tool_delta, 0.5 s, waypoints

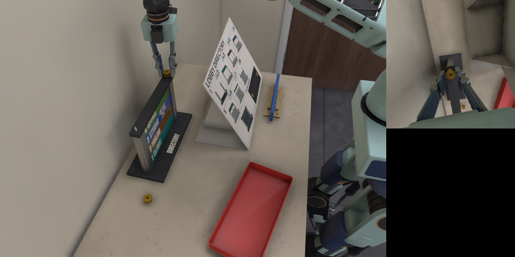R -127 584 836, 0 100 0, 99 0 -17, 27. Base. Camera 812, -5 72 69, 100 7 0

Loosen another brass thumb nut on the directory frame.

R500500500500500371489 B500500500
